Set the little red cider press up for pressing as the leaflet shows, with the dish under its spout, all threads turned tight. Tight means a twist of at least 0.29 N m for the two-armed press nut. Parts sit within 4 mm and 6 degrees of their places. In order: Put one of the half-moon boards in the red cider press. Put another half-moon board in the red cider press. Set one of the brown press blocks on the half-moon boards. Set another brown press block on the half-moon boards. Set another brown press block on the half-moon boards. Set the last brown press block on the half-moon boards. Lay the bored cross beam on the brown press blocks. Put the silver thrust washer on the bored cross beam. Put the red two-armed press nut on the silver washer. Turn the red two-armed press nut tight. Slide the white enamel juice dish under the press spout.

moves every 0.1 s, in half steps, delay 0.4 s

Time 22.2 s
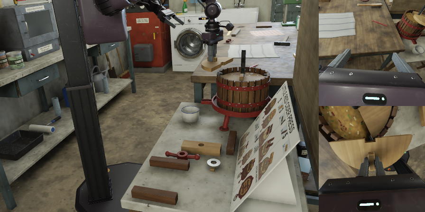C524 R554587569498600501432500427015e522493505 L525564693572557461453500412110e417473700

R547496514506550500500e507510526
R549496509506552500500e507508529
R549496507506550500500
R549496504504550499500
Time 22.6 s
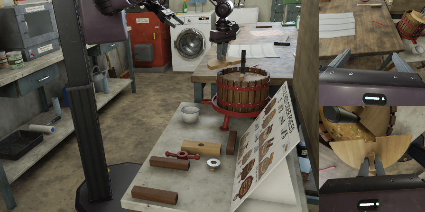C524 R565587571497600506409500459015e524497509 L525563693572557461453500412110e417473700

R550498498504550499500
R547504490504544499500
R542506481504536499500
R530508473504524499500
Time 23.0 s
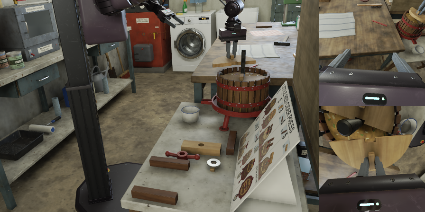C524 R577586574500599511400500497015e526499514 L525563693572557461453500412110e417473700

R518508470
R507506478500504500500
hold
hold
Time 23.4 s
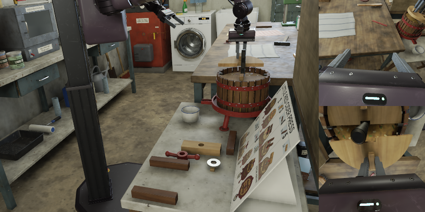C524 R586588572503599513403500526015e527503517 L525564693572557461453500412110e417473700

hold
hold
hold
hold
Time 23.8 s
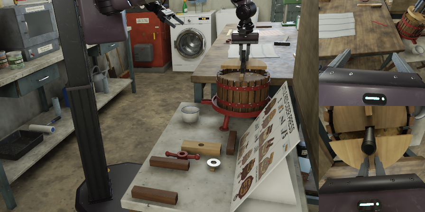C524 R589589568504599513405500531015e527504516 L525563692572557461453500412110e417473700

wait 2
R495508494
R492520491501498499500
R495524491
R497518494
R497514494
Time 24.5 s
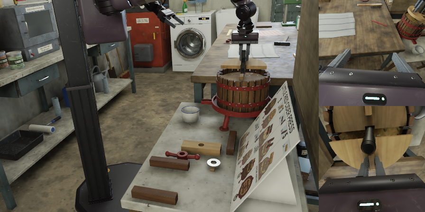C524 R589589568504599513405500531015e527504516 L525563693572557461453500412110e417473700

R496514493499500501500
R496518496491500502500
R497522500486500505500
R497522500483500505500
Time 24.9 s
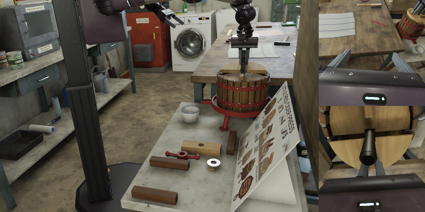C524 R588594567505599514405500530015e527507514 L525563692572557461453500412110e417473700

R499518499486500502500
R499510499490500501500
R497504497496500501513
hold
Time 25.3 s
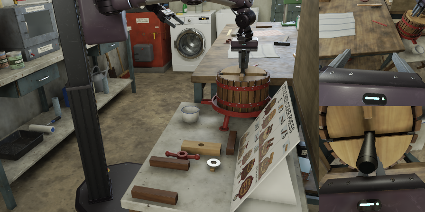C524 R588598567502600508405499530015e527509520 L525563693572557461453500412110e417473700

hold
hold
hold
hold
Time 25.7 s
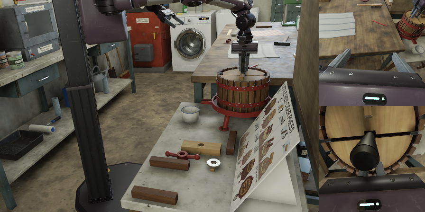C524 R588602567500600500405500530015e528510528 L525564693572557461453500412110e417473700

hold
hold
R497480497
R497458497
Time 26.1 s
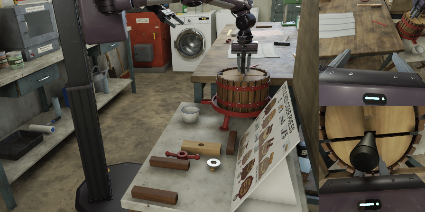C524 R588602567500600500405500530028e528511528 L525563693572557461453500412110e417473700

R496432498e497454500
R493416495500498500514e494440500
R491402490e490434495
R487400485e485428492
R479412473e481434476
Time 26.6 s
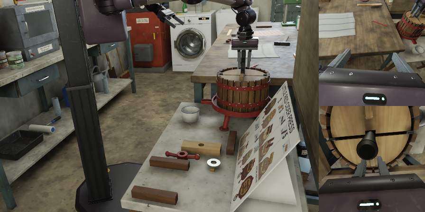C524 R589596567500600501405500530028e528508528 L525564693572557461453500412110e417473700

R471428462e479442462
R459454443e475454436
R445476428e473468419
R437504419499498501500
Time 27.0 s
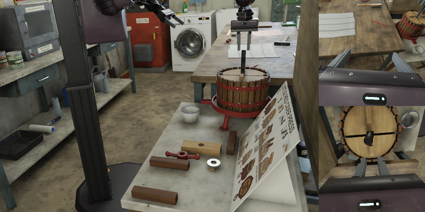C524 R587575565501600501404501530029e525493524 L525563693572557461453500412110e417473700

R436522418496494501500
R435534419491486502500
R436540420489480502500
R434546422484474503500e477506454
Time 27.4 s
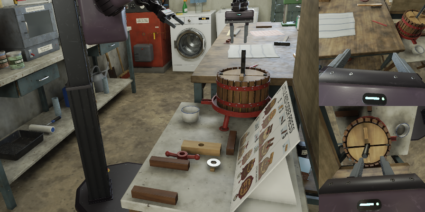C524 R577566552501600500404501529042e519482509 L525564693572557461453500412110e417473700

R433546426481468503500e479504462
R431548427480466502500e481510464
R431552427480466502500
R431554430480468499500
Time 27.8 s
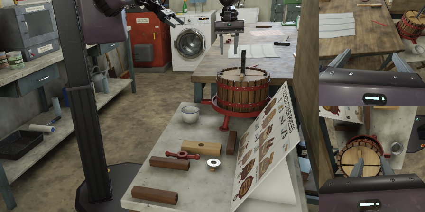C524 R563575535500600494402501518042e513483491 L525563692572557461453500412110e417473700

R432554434480468496500
R432554437480468496500
R431556439480468496500
R432556437482468495500
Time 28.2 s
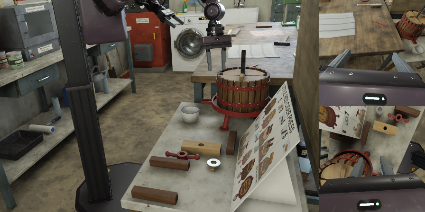C524 R548586519502598479400500492042e507485482 L525563693572557461453500412110e417473700

R437554436482468492500
R438554432482468492500
R441550432483470491500
R455536444486476491500
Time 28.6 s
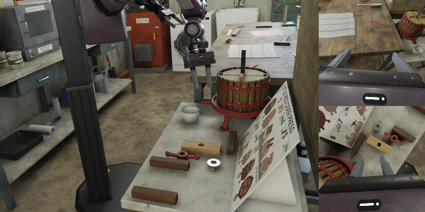C524 R533598506512593466405500468042e503491474 L525563692572557461453500412110e417473700

R469524457490482492500
R476520468495486494500
R476522471495486494500e370544464
R474522475495486494500
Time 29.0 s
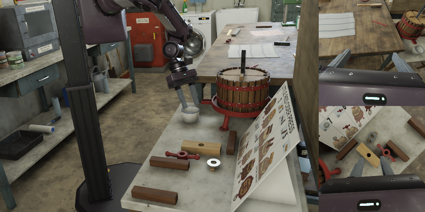C524 R519610492526588459415500447042e491506462 L525563692572557461453500412110e417473700

R479516471493488495500
R484510471495490494500
R486510472495490494500
R487510474495488494500
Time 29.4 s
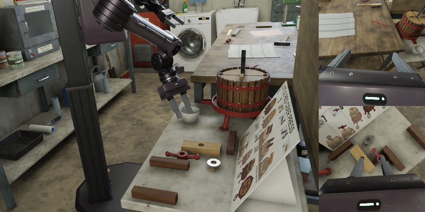C524 R514615485534584458422501438042e467516453 L525564692572557461453500412110e418473700

R487512477497488494500
R484516474496486493500e535474500
R479520462495484491500e548484502
R474522453493484490500e548498502
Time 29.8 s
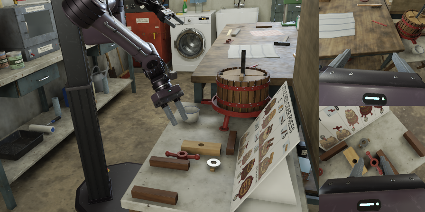C524 R510618478539581456426500432042e448512451 L525563692572557461453500412110e418474700

R470522449492482488500e545512502
R463528436491476487500e545530505
R457534423490472483500e547548504
R454536417490472483500
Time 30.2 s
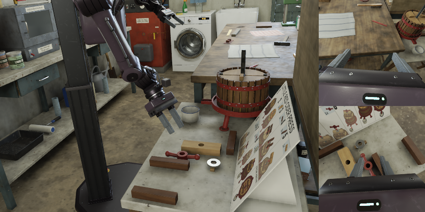C524 R506621472546578458433500426042e454505452 L525563692572557461453500412110e418473700

R453534416490472483500e526576511
R453536418492474483500e508586512
R447538418494478484500e485592513
R446538420495486488500e468578513
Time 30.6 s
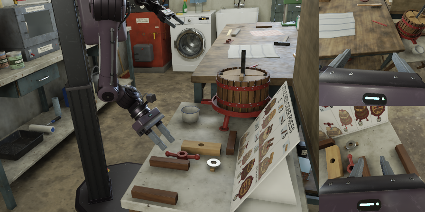C524 R498628459560570462447500415042e464511452 L525563692572557461453500412110e418474700

R450538427497492494500e457564512
R459530446497496497500e461546511
R471522465e473530509
R487512482
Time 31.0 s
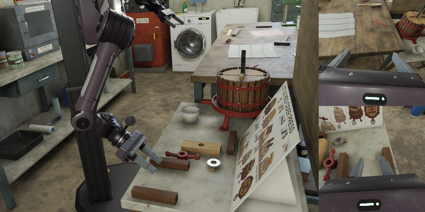C524 R487637439576559473466501406042e466529455 L525563692572558461453500412110e418473700

hold
hold
R499498499500500500500
hold
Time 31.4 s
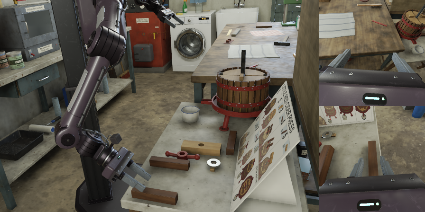C524 R479643429578557475469501405042e458540457 L525563692572557461453500412110e418474700

hold
hold
hold
R500500503
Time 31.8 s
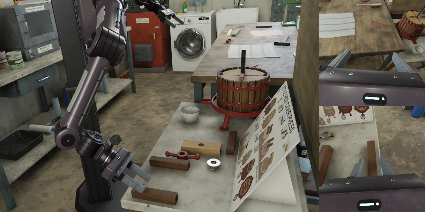C524 R479644428578557475469500405042e457541457 L525563692572558461453500412110e418474700

hold
hold
hold
R506510497
R514522495
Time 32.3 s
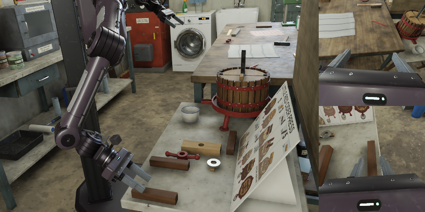C524 R479644428578557475469500405042e457541457 L525563692572557461453500412110e418474700

R519530494500502500500
R519536494
R513532496
R507522499500500500473
R501512499
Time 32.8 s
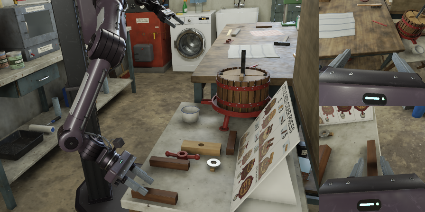C524 R481647428578557475469500405042e457542458 L525563692572557461453500412110e418474700

R500506500
hold
hold
hold
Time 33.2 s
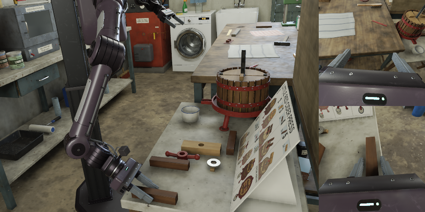C524 R484653427578557474469500405042e456547460 L525563692572557461453500412110e418474700

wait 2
R497482500
R503466503
R521460514
R540460526500496500500
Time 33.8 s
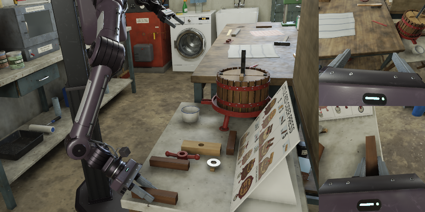C524 R484654427578557474468500405027e456548461 L525563692572558461453500412110e418474700

R562458541500490500500
R577456552500484500500
R583458559501476499500
R585458561501470499500
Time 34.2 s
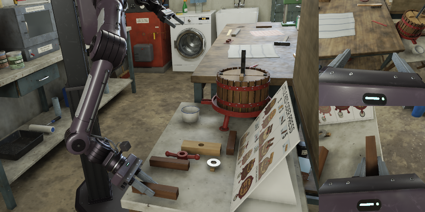C524 R486648428578557474468500405027e459541458 L525563692572557461453500412110e418474700

R586460562500466500500
R586460562500464500500
R583458562501464499500
R581456562500466500500
